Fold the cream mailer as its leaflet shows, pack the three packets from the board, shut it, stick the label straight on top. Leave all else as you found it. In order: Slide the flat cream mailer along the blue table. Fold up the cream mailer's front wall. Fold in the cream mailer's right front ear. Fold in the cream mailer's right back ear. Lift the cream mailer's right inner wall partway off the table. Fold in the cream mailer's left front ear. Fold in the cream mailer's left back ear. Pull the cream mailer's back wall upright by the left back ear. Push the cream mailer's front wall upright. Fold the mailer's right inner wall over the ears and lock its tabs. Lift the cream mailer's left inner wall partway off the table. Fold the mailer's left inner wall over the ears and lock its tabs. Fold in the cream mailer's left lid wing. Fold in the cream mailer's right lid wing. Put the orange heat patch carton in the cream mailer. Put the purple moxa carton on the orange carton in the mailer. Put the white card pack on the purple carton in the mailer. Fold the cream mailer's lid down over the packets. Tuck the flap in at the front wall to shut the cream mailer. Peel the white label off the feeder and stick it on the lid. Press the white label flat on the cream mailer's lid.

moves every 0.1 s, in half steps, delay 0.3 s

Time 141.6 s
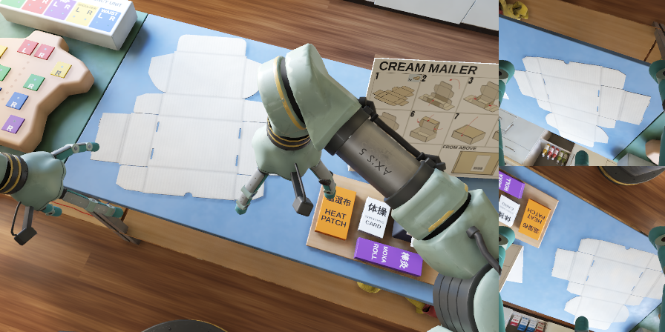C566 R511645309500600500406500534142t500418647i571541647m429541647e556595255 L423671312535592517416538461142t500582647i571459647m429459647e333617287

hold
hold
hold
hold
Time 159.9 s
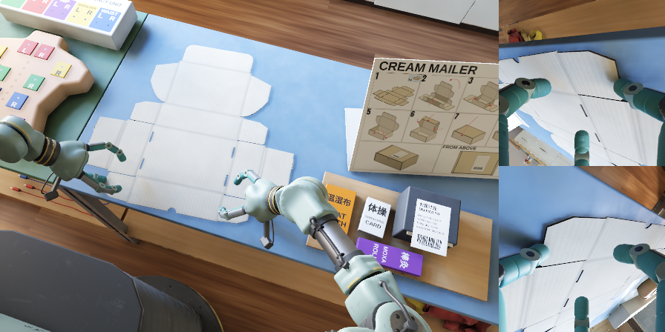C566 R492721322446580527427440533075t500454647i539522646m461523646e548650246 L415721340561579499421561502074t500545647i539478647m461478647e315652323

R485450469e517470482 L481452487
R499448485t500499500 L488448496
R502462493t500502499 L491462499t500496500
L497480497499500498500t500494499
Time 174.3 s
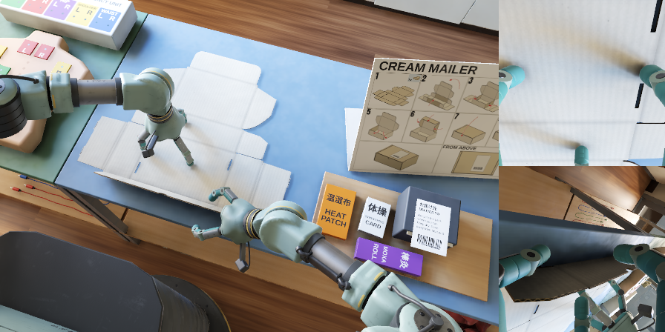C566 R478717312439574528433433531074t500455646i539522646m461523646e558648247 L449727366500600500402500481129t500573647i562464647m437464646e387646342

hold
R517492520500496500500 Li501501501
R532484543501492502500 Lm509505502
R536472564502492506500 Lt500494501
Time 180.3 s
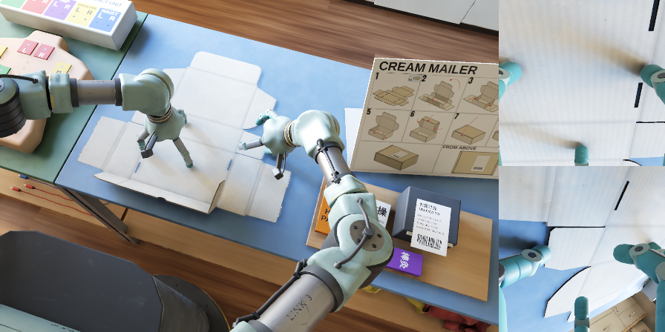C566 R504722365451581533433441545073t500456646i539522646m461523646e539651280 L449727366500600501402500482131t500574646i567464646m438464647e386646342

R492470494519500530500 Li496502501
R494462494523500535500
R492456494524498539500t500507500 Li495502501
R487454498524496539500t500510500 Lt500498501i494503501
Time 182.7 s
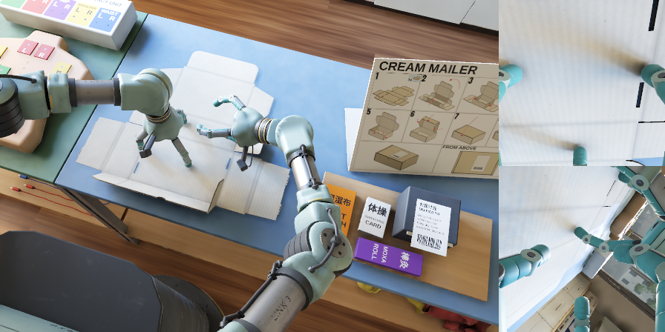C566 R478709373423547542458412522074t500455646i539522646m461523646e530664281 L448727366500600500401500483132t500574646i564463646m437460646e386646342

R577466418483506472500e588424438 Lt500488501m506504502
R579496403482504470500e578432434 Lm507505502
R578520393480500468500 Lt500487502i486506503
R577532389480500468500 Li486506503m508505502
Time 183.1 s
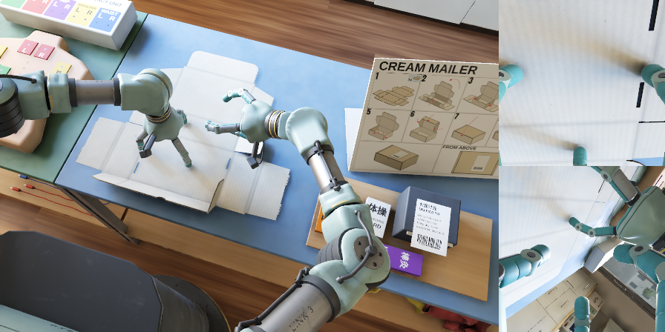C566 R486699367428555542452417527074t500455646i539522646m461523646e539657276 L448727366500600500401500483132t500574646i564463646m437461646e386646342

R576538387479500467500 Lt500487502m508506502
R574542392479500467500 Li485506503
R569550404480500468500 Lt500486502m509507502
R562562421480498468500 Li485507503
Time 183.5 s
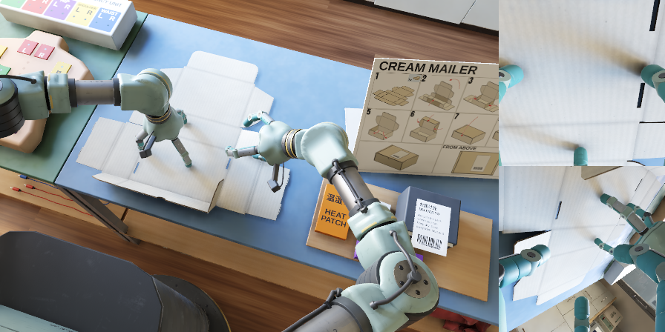C566 R499702351439571536439429536074t500455646i539522646m461523646e551647265 L448728366501600500401501483132t500574646i563463646m436461646e385646342

R551576443481498470500 Lt500486503m510508503
R540578461483498472500
R525560478487500479500 Lm510509503
Lm511509503
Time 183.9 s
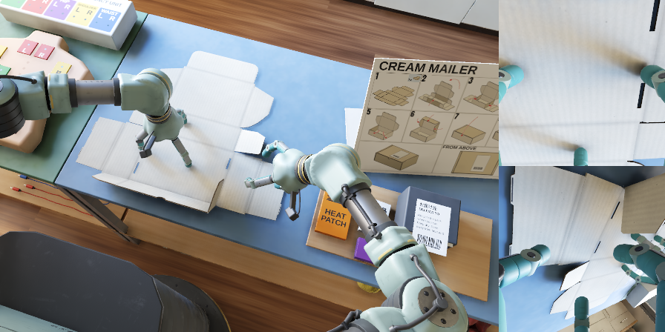C566 R510711336452583528428445542074t500455646i539522646m461523646e557642255 L448728366501600500401500483131t500573646i563464646m436461646e385646342

Lt500485503i485507503m511510503
Lm512510503
hold
hold
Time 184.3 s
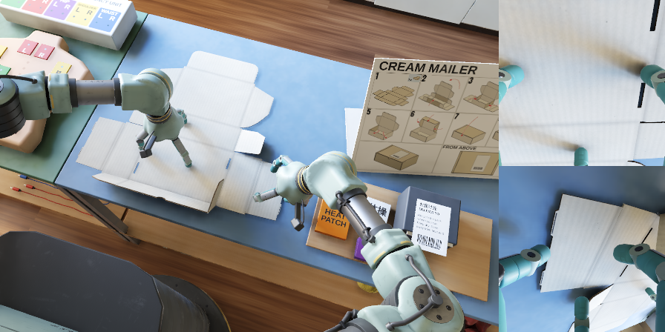C566 R514720331462590522422456545074t500455646i539522646m461523646e556644255 L448727366500600500401500483131t500573646i563464646m436462646e386646342

R489482539504500507500 Lm511509504
R482462579509500516500 Lt500484503i484507504
R474446613513502523500
R471440624514502525500
R471444624516502524500 Lm510508502
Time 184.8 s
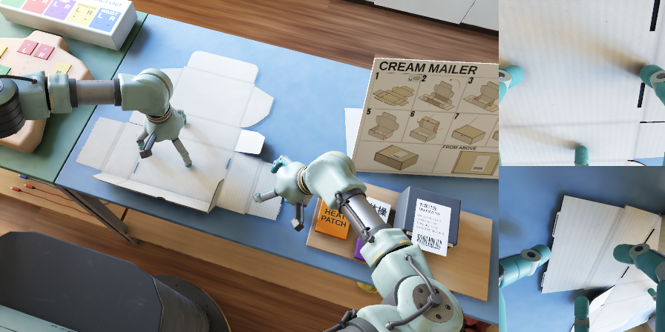C566 R514719334461589523423455545074t500455646i539522646m461523646e555644258 L449727365500600500401500483128t500573647i563464646m438464647e386646342

R470452616515502523500
R474474600512502517500e450514570 Lt500484502
R476498578508502512500e452516563
R481528556504502505500 Li484507502
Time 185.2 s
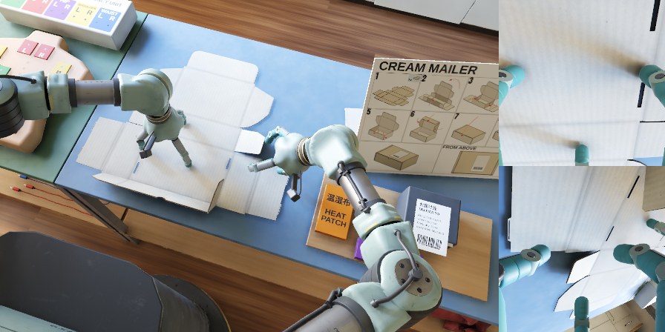C566 R510712350451582529429443542074t500455646i539522646m461523646e551645266 L449727365501600500401501483128t500572647i562464647m438465647e385646342

R485552534500502500500 Lm509507502
R487566519
R483566512499500498500
R475546508504498507500 Li487506502
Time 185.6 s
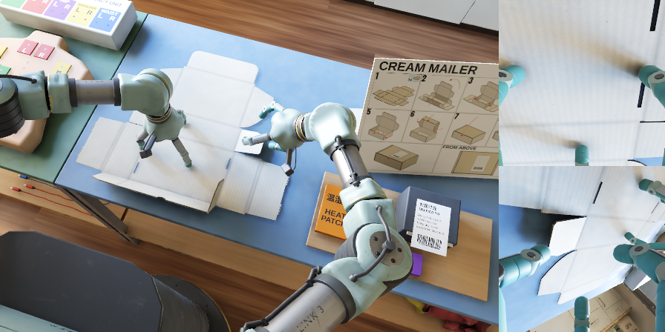C566 R506709364445576533434436539074t500455646i539522646m461523646e543648276 L449727365501600500401501483127t500572647i563464647m438465647e386646342

R467518510511498515500
R467490508514492525500 Li490504502
R473468508518488532500 Lt500486502i491503503
R476454505519488536500 Lt500487501i493503503
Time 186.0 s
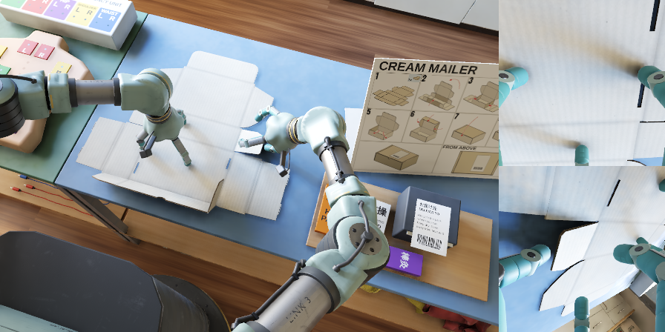C566 R504719366445576533434436539074t500455646i539522646m461523646e538654280 L448727366501600500401501483124t500571647i559466647m438464647e386646342

R476446505522492537500 Li493502503m508507502
R467444508519496536500 Lt500488501i494501502
R457450511515498529500 Lt500490502i495501502
R445460517510500520500t500502500 Lt500491502i496500502m507507502
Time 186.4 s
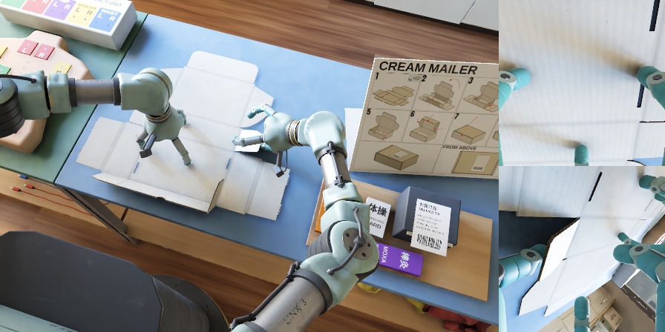C566 R499715368431562536445422529074t500454646i539522646m461523646e535659279 L448727366501600500401501483122t500569647i558467647m439464647e385646342

R435476520 Li497500502
R429494522 Lt500492502i498499502
R429512522 Li499498501m506507502
R435530520t500502500 Lt500493501i500498500
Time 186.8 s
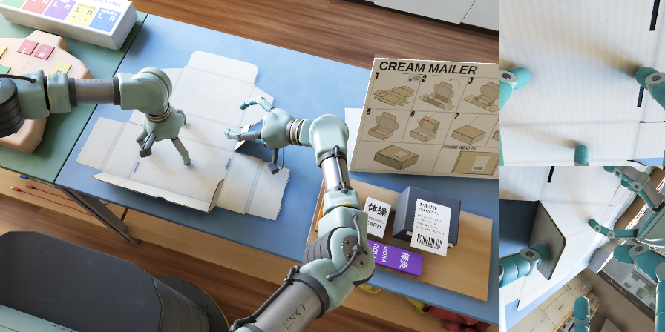C566 R493708369422549540456413522075t500453646i539522646m461523646e534662278 L448727366501600499402501483121t500569647i558467648m439464647e385646342

R441542518 Lt500494501i501497500
R452550515t500502500 Lt500495501i501496500m505506502
R464548511 Li502496500m504505502
R477536507 Lt500496501i503495500m504504502
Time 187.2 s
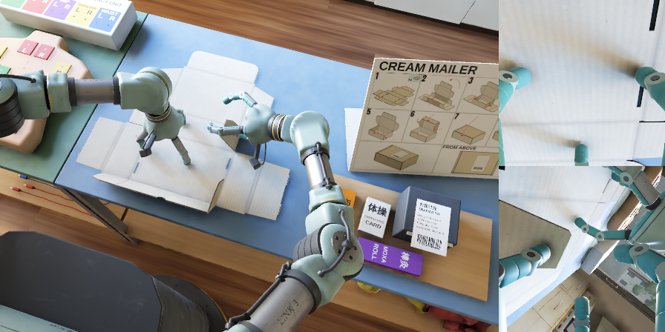C566 R482709373422547541458412521074t500455646i539522646m461523646e529665281 L448727366501600499402501483121t500569647i558467648m440465647e385646342

R489516503 Lt500497501i504495499m503503501
R498478501t500499500 Lt500498501i505494499m503502501
R504444499t500498501 Lm502502501
R516418491499502496500 Lt500499501i506493499
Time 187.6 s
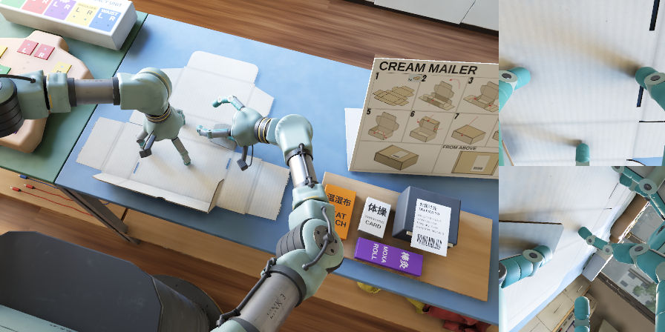C566 R476715374421547540458412521073t500457646i539522646m461523646e524668283 L448727366501600500402501483120t500569647i558467648m440467647e385646342

R530408481495502491500 Lt500499500i505494499m501501501
R551416461491504484500t500499500 Lt500499500m501500501
R567430444487506479500 Lt500500499i503497499
R579464422484504474500 Lt500501500i502498499m500499500
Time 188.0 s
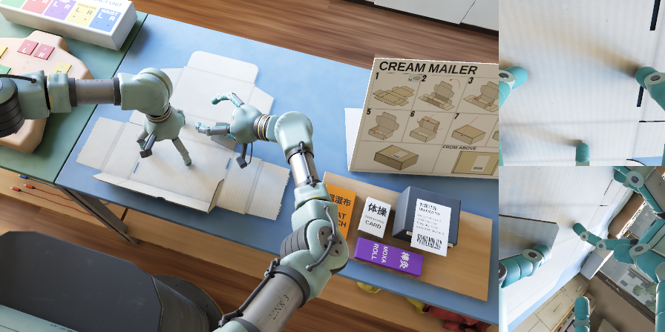C566 R477710374422547541458412522074t500456647i539522646m461523646e527666282 L449727366501600500402501482123t500569647i561464647m440467647e386646342

R580494407482502470500e580438432 Lt500502500m499498500
R581520396482500468500 Li501499499
R579532390481500466500 Lm498497500
R577536389481500466500 Lt500503501i500500499
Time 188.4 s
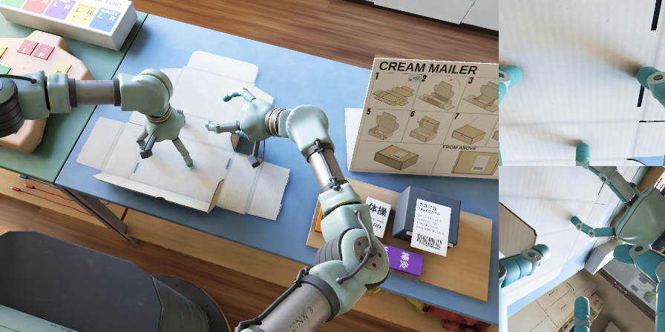C566 R486699367428557540450418527074t500455647i539522646m461523646e541656275 L449727366501600501402501482126t500570646i564462647m440467647e385646342

R576540391479500467500 Li500501500m498495500
R569548404480500468500 Li499501501m497495500
R563560420480500468500 Lt500503500m497494500
R551574443482500468500 Lt500504500i498502502m496493500
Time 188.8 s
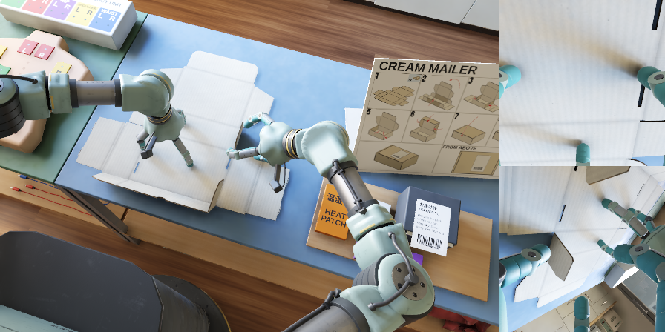C566 R501704348442574533435433536074t500455647i539522646m461523646e553647260 L449727366500600502402500482126t500570647i564462645m440467647e386646342

R542580460482498470500
R527562477 Lt500504499i498502501m498496499
R514536490492500488500 Lt500504499i497503501
hold
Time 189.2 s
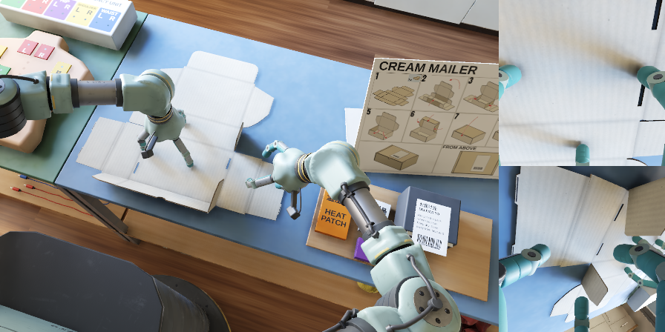C566 R510712336453585526426447542074t500455647i539522646m461523646e556645255 L449727366500600501402500482129t500571647i564462646m438464647e386646342

Lm500498500
Li496503502m501499500
Lt500504500i496504502
hold
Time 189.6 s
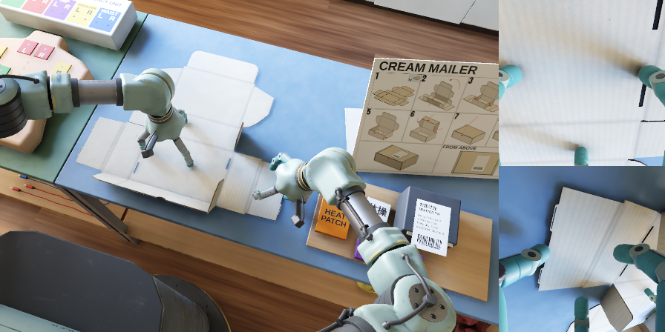C566 R514720333461590521422456544074t500455647i539522646m461523646e555646256 L449727366500600500402500482131t500572647i564462646m436462646e386646342

Li495504502m502499501
R496504499 Lm502500501
R494516500 Li495505503m503500501
R490522501
R483518505 Li494505503
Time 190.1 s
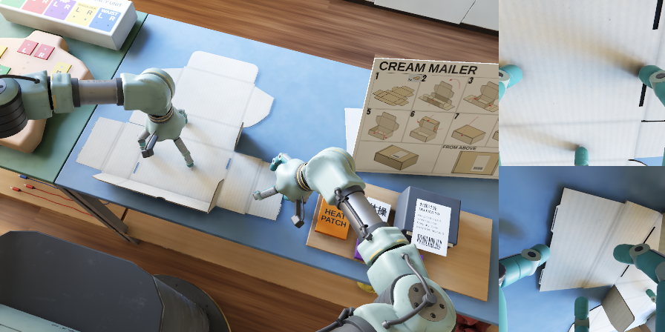C566 R514720333462590521422456544074t500455647i539522646m461523646e555646256 L449727366500600500402500482131t500572647i564463646m436463646e387646342

R475508508 Li494505502m504500501
R469502509
R471494507504498507500 Lm504501501
R480482502510498520500t500501500 Li493506501m505501501
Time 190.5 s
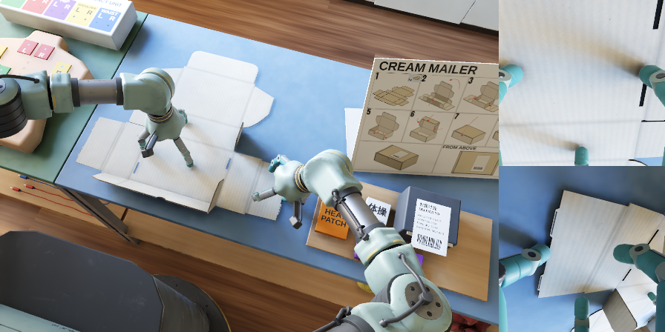C566 R513723333462590521422456544074t500455647i539522646m461523646e554648257 L449727366500600500402500482131t500572647i564463647m436463646e386646342

R489470497518500532500 Li493506502
R494460495521500542500t500507499
R496452495525500547500t500510499 Li492505502m506501502
R495450497527500548500t500512499 Lt500501500
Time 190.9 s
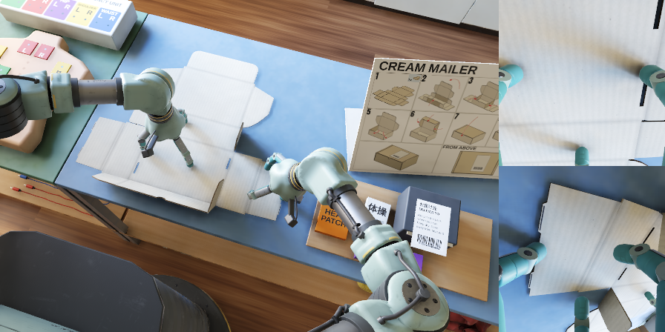C566 R511722334460589522422454543078t500450647i539522646m461523646e554648257 L449727366500600500402500483131t500573647i564463646m436463646e387646342

R489450499528502550500t500515499 Li491504502m506501502
R480450504527502548500t500516499e499528463 Lm507501502
R471454507525502547500t500518499 Lt500499500
R458458513523500541500t500518499 Lt500497501i491503503m508500502
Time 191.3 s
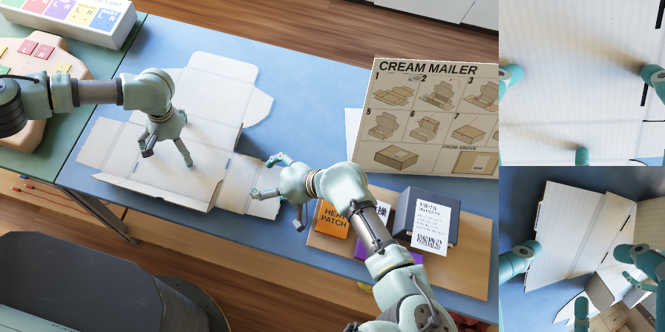C566 R511716333443576531433435537080t500446647i539522646m461523646e556650249 L449727366500600500402500483131t500574646i564465646m436464646e386646342

R464470511514500527500t500518499 Lt500496501i491502503
R491486505504498507500t500512499 Lt500494501i492501503m509500502
R524504497492500486500t500501501 Lm509500502
R544516493486500473500t500493502 L495532491t500493501i492500502m509501502
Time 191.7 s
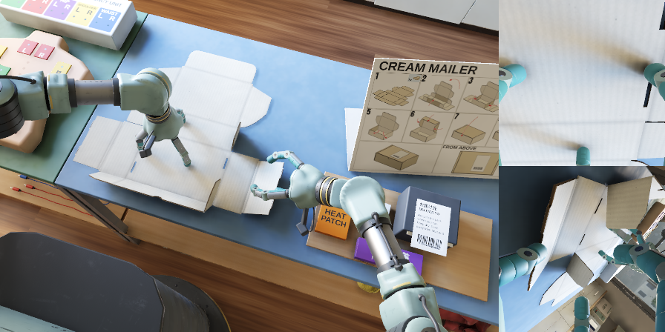C566 R510708333429558540449419529073t500456646i539522646m461523646e557653243 L448728366501600500402501483131t500577646i562467646m435465646e385647342

R543534491482500468500t500489502 Lt500492502
R534552496481500466500t500490501 Li492500502
R523552499485500471500t500494500 Lt500491503i492499503
R511538501 Lt500490503m509502503
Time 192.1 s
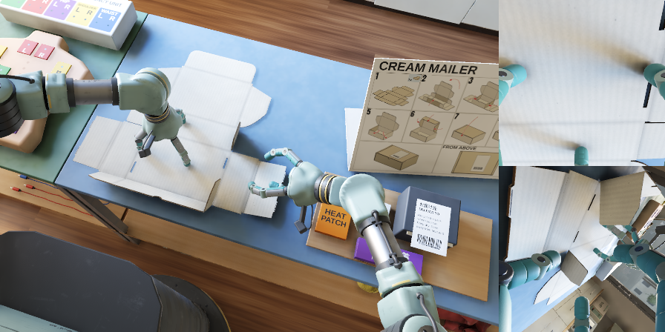C566 R510707333430560539448420529067t500466645i539522646m461523646e557652243 L448727366502600500402502482131t500576645i562466647m437463646e385646342

R505518503495500491500 Lt500489503
Lt500488503i492498502m510503503
hold
Lt500487502i493497501
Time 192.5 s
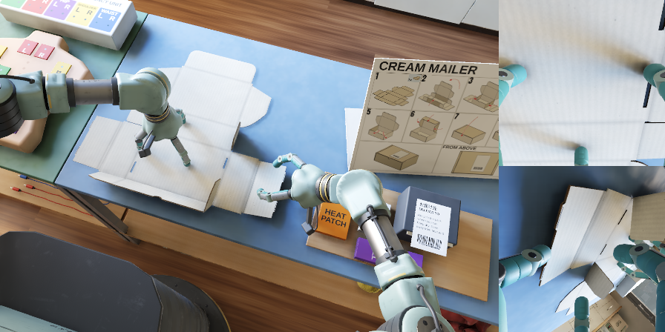C566 R515716332441573533436432535074t500455646i539522646m461523646e557651246 L448727366502600500402501482131t500576646i562466647m437463646e385646342

Lm510504502
R492508502499500496500 Lt500486502
R480522504495502491500 Li493497501
R466528506 Lm511505502
R457522509500502500500 Lt500486502i493496501
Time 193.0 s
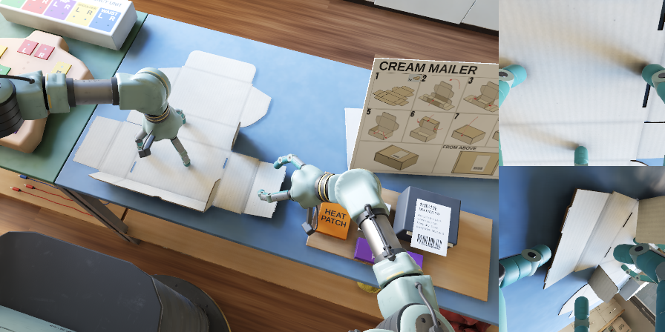C566 R516716332441574533435433536074t500455646i539522646m461523646e556651247 L448727366501600500402501483130t500574646i562465647m437462647e385646342

R455504510506500513500e492516507
R457482511513500523500 Lt500486503m511506503
R463460509518498532500 Lm512506503
R469440507522496537500 Lt500486503m512507503
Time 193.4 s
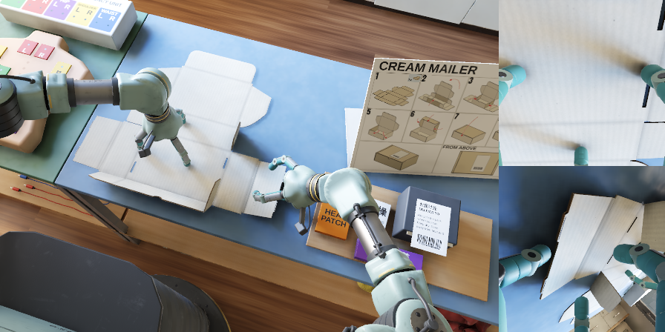C566 R512720333444576532433435537074t500455646i539522646m461523646e555652249 L448727366501600500402501483130t500574646i562465647m437462646e385646342

R466424506520494538500
R459410510516490533500 Li494496502
R442406516512488526500 Lm513508503
R425408523508486514500 Lt500485502
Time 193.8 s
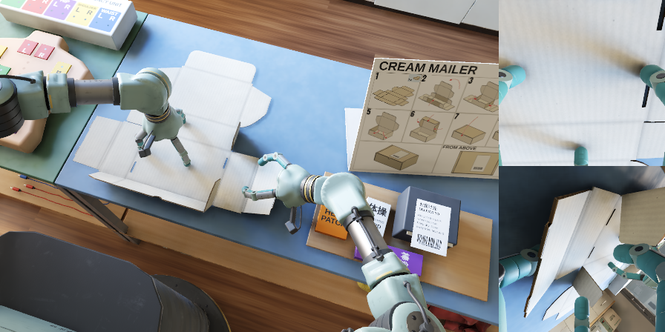C566 R506715334433565537443424531074t500455646i539522646m461523646e555655247 L448727366500600500401500483129t500573646i562465646m437462646e385646342

R412418527504486507500e495482545 Li494495501
R401432530501486504500e489482560 Lm513508503
R397450531501488502500 Lm513509503
R395466534500488500500 Lm514509503
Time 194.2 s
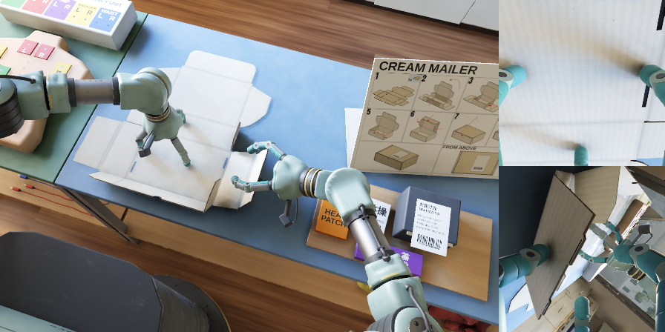C566 R496699337422551537454414521075t500454646i539522646m461523646e555654249 L448727366501600499401500483129t500572647i562465647m437463646e385646342

R420462526500490500500t500502500 Lm513509503
R462436512 Lm513509503
R496428501 Lm512509503
R511444497 Li495495501
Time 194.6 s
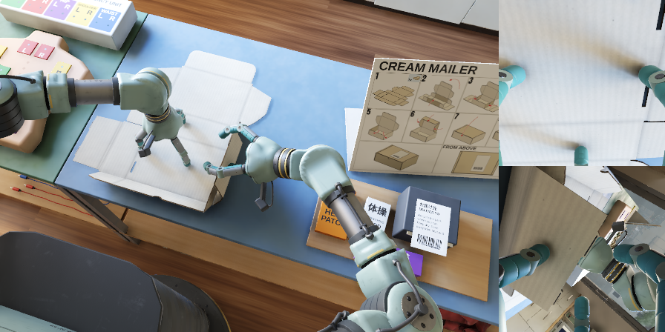C566 R483692341420550532453413518075t500454646i539522646m461523646e553653256 L448727366500600500401500483127t500572647i562465647m438463646e385646342

Lm510508503
Rt500501501 Lt500488502i495494501
R501496502t500500501 Lm508507502
Rt500499500 Lm508506502
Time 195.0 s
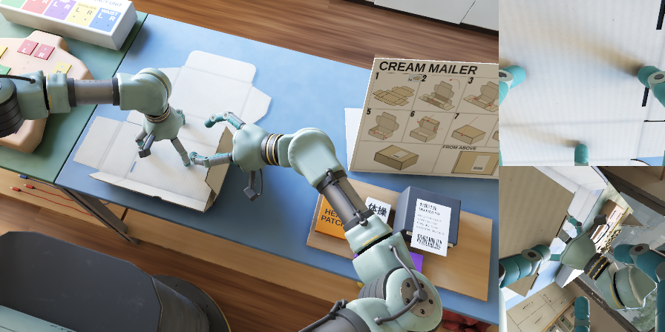C566 R479682342419550530453413517074t500456646i539522646m461523646e553648259 L448727366501600501401501483125t500571647i562465647m440465647e385646343

Lt500489502m507506502
R497504503498496492500t500492499i506504500m493504500 L492526494498494501500t500488500i492502500m508505500
R490510509496488480500t500484500i514508500m486508500 L483512499498492501500t500487500i490505500m510506500
R485518513495482468500t500477500i520512500m480512500 L478484503498490501500
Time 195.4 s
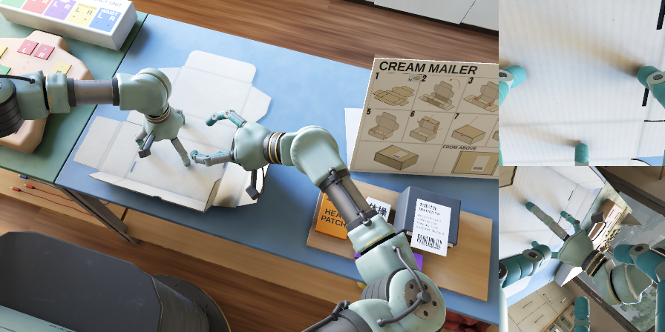C566 R479682342419550530453413517074t500455647i539522646m461523646e553648259 L448727366501600501401501484124t500570647i562465647m440466647e385646343

R480520517492478461500t500482500i516509500m484509500 L477450501t500488501i488507501m511508501
R477520515492476454500 L471420494501496496500i489507500m511508500
R475518514492476454500 L464398479500504487500t500497500i490506500m510506500
R476520511492476452500 L443400463502510479500t500497500i490506500m510506500
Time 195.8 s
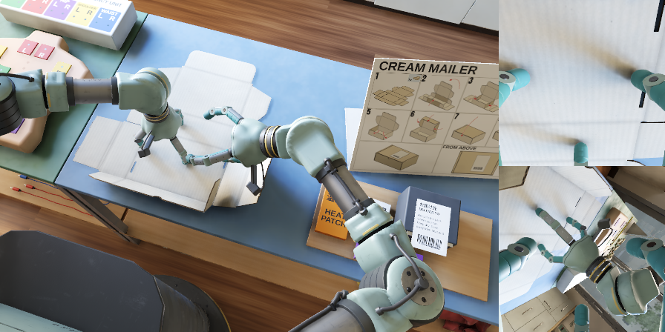C566 R478684343422558524444419516110t500436647i554531647m446532647e552646263 L447727366500600500402500481109t500561647i555468647m446468646e384646343

R476522511492476454500e449456587 L422410449503518470500t500495499i496503500m505502500
R475524514492474454500e443458586 L408422438503522463500t500493500i496503500m504502500
R474528516494476454500e438460584 L400432432504524459500t500491500i496502500
R470534518496476453500 L402444425502524458500t500495500i490506499m510506499
